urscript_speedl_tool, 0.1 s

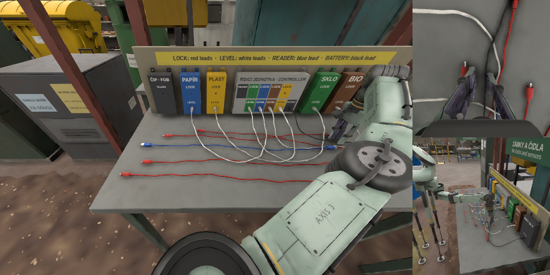R 556 386 428, 11 99 1, 2 0 -100, 23. Base. Head 0 42. Camera 408, 0 67 74, 100 0 0

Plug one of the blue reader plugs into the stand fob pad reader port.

speedl(in_tool([0.008, 0.002, -0.048, 0.00, 0.00, 0.00]), a=5)
rq_move(207)
set_base([0.000, 0.000, 0.00])
set_head([0.00, 0.00])
